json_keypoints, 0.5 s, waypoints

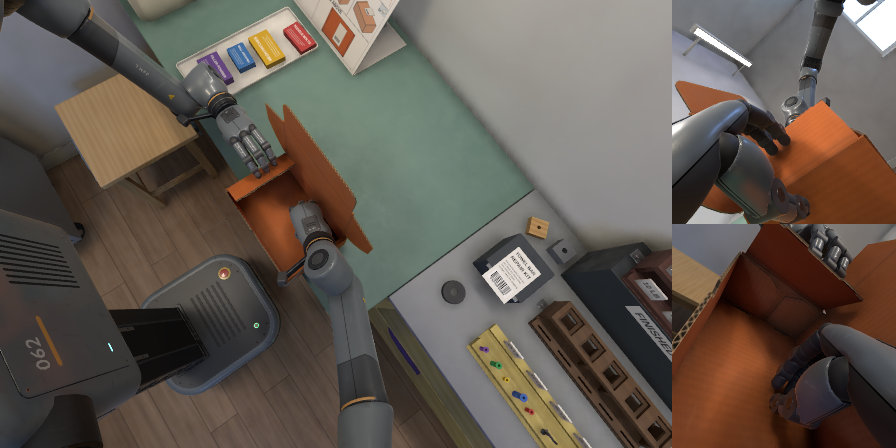R 453 0 801, 6 19 -98, 28 94 20, 5, tips 17 37 123, 24 58 125, 6 58 125, -14 59 121. L 432 146 877, 4 -79 -61, -3 61 -79, 60, tips 17 -8 123, 27 -85 124, 6 -84 124, -16 -85 121. Base. Camera 377 -180 1595, 18 16 -97, 82 -56 6
{"right": {"points": [445.7, -23.7, 918.6, 449.4, -12.0, 798.6, 456.3, 11.3, 803.6], "thumb": [17.1, 36.8, 122.9], "index": [24.5, 58.0, 124.9], "middle": [5.6, 58.2, 124.8], "ring": [-13.6, 58.6, 120.9]}, "left": {"points": [427.2, 241.0, 950.4, 430.6, 170.6, 845.4, 433.0, 121.8, 908.7], "thumb": [16.7, -8.3, 123.4], "index": [27.0, -85.0, 124.4], "middle": [5.6, -84.4, 124.4], "ring": [-16.0, -85.5, 121.1]}, "base": [0.0, 0.0, 0.000]}

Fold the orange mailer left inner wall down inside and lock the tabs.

{"right": {"points": [444.1, -27.2, 902.1, 443.8, -27.5, 779.6, 457.3, 18.7, 789.3], "thumb": [15.1, 12.9, 125.7], "index": [24.3, 57.6, 124.4], "middle": [5.6, 58.3, 124.8], "ring": [-13.7, 59.1, 120.9]}, "left": {"points": [431.8, 231.7, 948.0, 434.8, 163.5, 841.5, 438.3, 113.3, 903.9], "thumb": [16.6, -8.6, 123.4], "index": [26.9, -85.7, 124.4], "middle": [5.6, -85.8, 124.6], "ring": [-16.1, -85.1, 121.1]}}
